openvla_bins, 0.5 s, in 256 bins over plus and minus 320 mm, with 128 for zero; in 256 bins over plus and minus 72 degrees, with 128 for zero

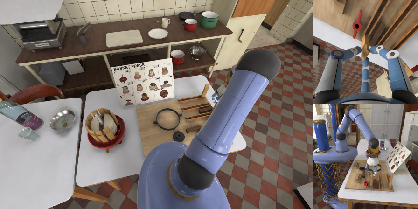R 397 -14 848, 0 58 81, -23 -79 57, 26, tips 0 -21 147, 18 10 146, -18 11 147. Base. Head -13 54. Camera 833, 0 -58 -81

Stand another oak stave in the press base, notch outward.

128 128 128 128 128 128 26 128 131 128 126 127 128 130 127 128 128 128 128 128 128
